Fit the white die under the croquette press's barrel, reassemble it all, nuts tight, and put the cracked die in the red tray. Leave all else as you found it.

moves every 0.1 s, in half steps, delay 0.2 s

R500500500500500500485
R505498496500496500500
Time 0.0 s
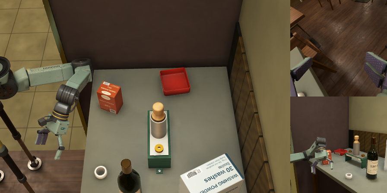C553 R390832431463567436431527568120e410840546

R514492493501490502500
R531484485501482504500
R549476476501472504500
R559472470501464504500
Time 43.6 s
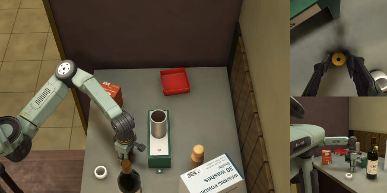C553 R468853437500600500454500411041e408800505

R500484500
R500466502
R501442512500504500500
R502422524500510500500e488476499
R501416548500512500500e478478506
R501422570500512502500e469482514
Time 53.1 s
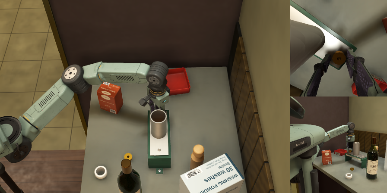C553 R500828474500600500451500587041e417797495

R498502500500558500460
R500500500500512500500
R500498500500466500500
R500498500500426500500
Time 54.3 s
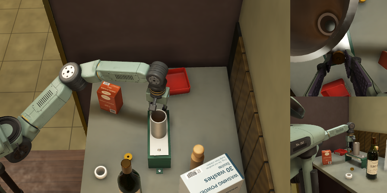C553 R500827475500600500402500518031e416793495

R500500500500386500500
R500500502500388500500
R500500502500388500500
R500500502500390500500
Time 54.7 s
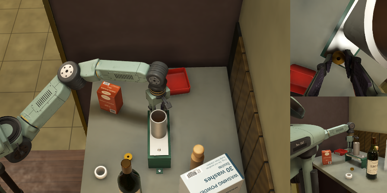C553 R500827474500600500420500440031e415790494

R500500502500390500500
R500498500500388500500
R498498500500388500500e491476493
R498498500500388500500e494488496
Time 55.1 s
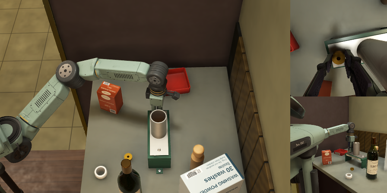C553 R500827475500600500491500400031e414787493

R498498500500390500500e498500502
R498498500500390500500
R498498500500392500500e498498500
R498498500500390500500e500504502
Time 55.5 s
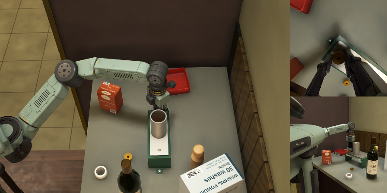C553 R500827475500600500568500427031e413785492

R498498500500388500500
R498498500500390500500e500504502
R498498498500390500500
R498498498500388500500
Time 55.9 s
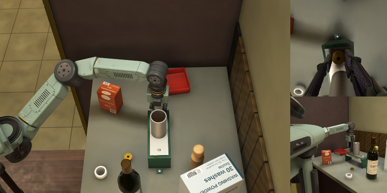C553 R500827475500600500600500500031e413784492

R498498498500394500500
R498498498500412500500
R498498498500436500510
R498500498500468500500
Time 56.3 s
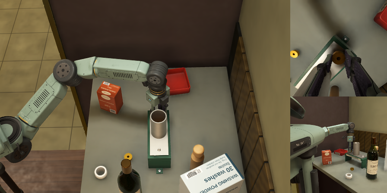C553 R500827475500600500570500571031e413783491

R498500498500490500500
R500500500
hold
hold
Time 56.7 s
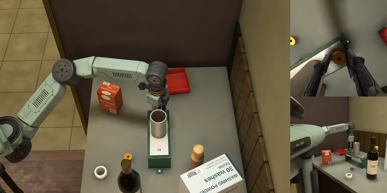C553 R500827474500600500553500585041e412781491

hold
R500500500500522500500
R500500500502548500500
R500500500502576500500
R500500500500600500500
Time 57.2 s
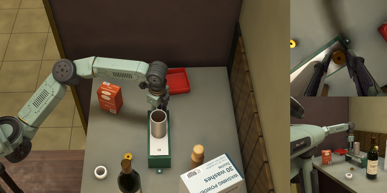C553 R500827474500600500562500578041e412781491

R500500502500608502500
R500500502500608502500
R500500500500612500500
R500502500500610500500
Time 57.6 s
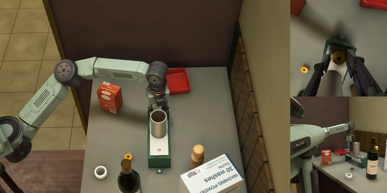C553 R500827475500600500599500517041e413784492

R500500500500610500500
R502500500500612500500
R500500500500610500500
R500502500500610500500
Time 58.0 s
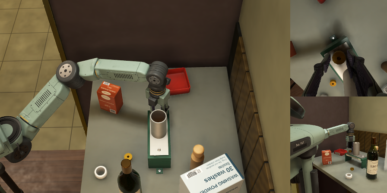C553 R500827475500600500579500439041e414788493

R500502500500612500500
R502500500500612500500
R502500500500610500500
R500500500500610500500
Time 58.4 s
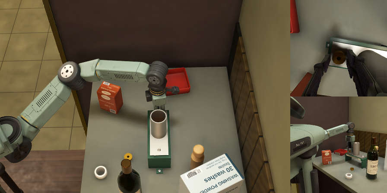C553 R500827475500600500508500400041e415791494

R500500500500612500500
R500500500500612500500
R502500500500612500500
R500500500502610500500
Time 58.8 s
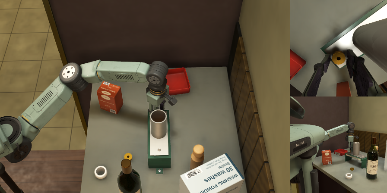C553 R500827475500600500432500426041e416793495

R500500498502608500500
R500500500500612500500
R500502500500610502500
R500502500500610502500e498494498
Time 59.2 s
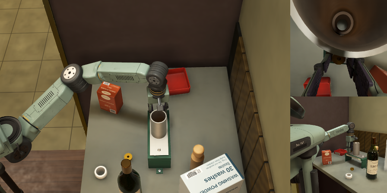C553 R500827474500600500400500500041e417795495

R500500498500610500500
R498498500500610500500
R498500500500612500500
R500502500500608500500
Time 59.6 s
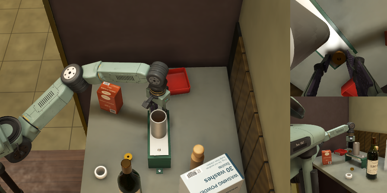C553 R500827474500600500432500573041e417795495

R500500500500586500500
R500500500500560500460
R500500500500510500500
R500500500500464500500
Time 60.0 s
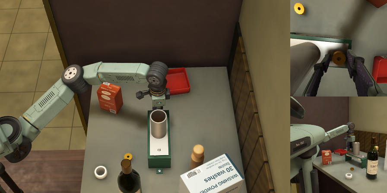C553 R500827474500600500496500600041e417797495

R500500500500426500500
R500500498500402500500
R500500500500390500500
R502500500500390500500
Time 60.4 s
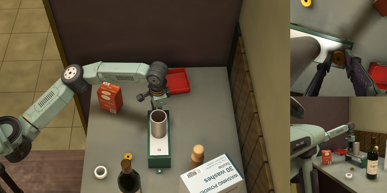C553 R500827475500600500463500593032e417797495

R502500500500390500500
R502500500500388500500
R500500500500388500500
R500500500500388500500
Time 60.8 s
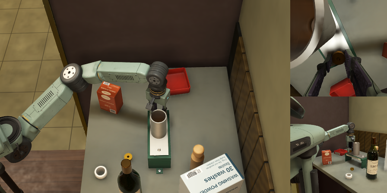C553 R500827474500600500407500537031e417794495

R500500500500392500500
R500500500500388500500
R500500502500390500500
R500500502500388500500
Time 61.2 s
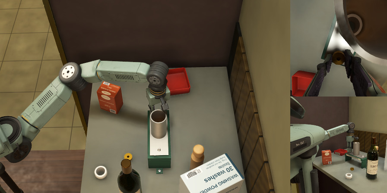C553 R500827474500600500410500456031e416792494

R500500500500390500500
R498500500500388500500
R498500500502390500500
R498500500502390500500
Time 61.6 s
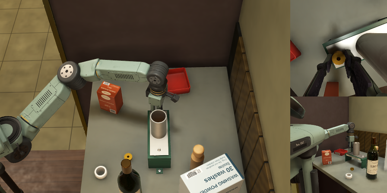C553 R500827475500600500473500404031e415789494

R498500500500388500500
R498500500500390500500
R498500500502388500500
R498500500500388500500e498494498
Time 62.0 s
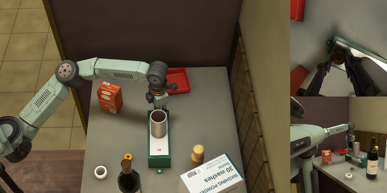C553 R500827475500600500552500415031e414786493

R498498500500390500500e500504502
R498498498500390500500
R498498498500390500500e500498500
R498498498500392500500e502504502
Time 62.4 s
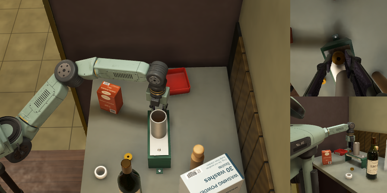C553 R500827475500600500598500482031e413785492

R498498498500390500500
R498498498500394500500
R498498498500412500500
R498500498500440500510
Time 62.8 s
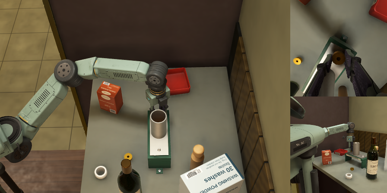C553 R500827475500600500580500560031e413784492

R498500498500466500500
hold
hold
hold
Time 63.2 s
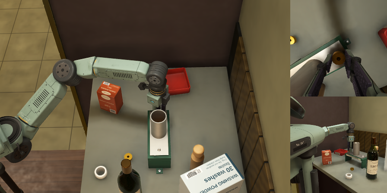C553 R500827475500600500551500586031e412782491

hold
R500498498500500500500
hold
R502500500
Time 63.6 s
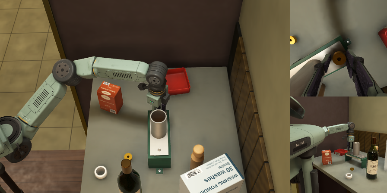C553 R499827474500600500552500586041e412782491

hold
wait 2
R500500500500522500500
R500500500500546500500
R498500500500572500500
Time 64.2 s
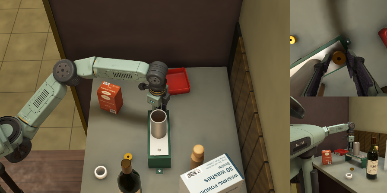C553 R500827474500600500551500586041e412782491

R498502500500590500500
R500500502500600500500
R500500502500602500500
R500500500500602500500
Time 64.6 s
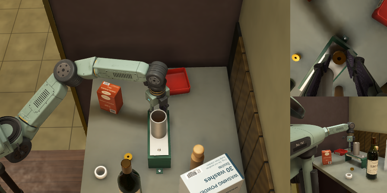C553 R500827474500600500586500550041e413784492

R500500500500602500500
R500502500500602500500
R500502500502602500500
R500500502502602500500
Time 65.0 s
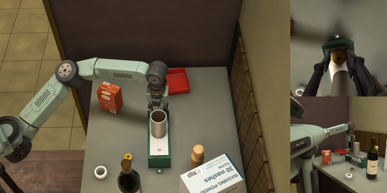C553 R500827474500600500597500477041e414787494

R500500500500602500500
R502502500500604500500
R502500500500602500500
R500500500500602502500
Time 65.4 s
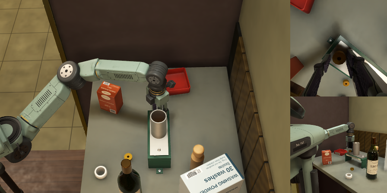C553 R500827475500600500554500416041e415790494

R500502500500600500500
R502500500500602500500
R500500500500602500500
R500500500500602500500
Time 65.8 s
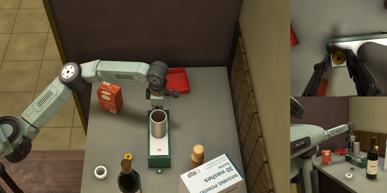C553 R500827475500600500481500402041e416793495

R500502502500598500500
R500500500500582500500
R500500498500554500460
R500500500500510500500
